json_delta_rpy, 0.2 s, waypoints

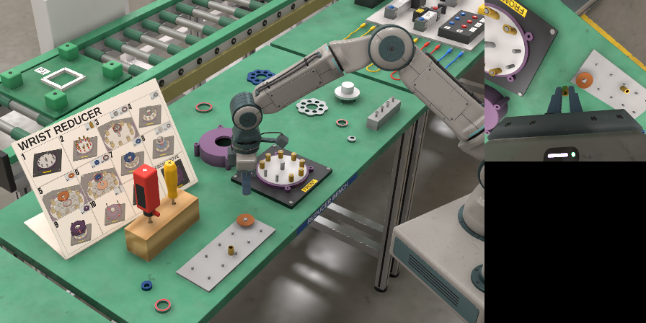R 455 451 81, 0 0 -100, -87 50 0, 13. Base. Camera -708 1140 1152, 70 -41 -59, -51 -86 0

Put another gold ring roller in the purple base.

{"arm": {"position": {"x": 34.3, "y": -46.3, "z": 4.3}, "rotation": {"roll": -0.2, "pitch": 0.0, "yaw": 0.0}, "grip": 0.00}}
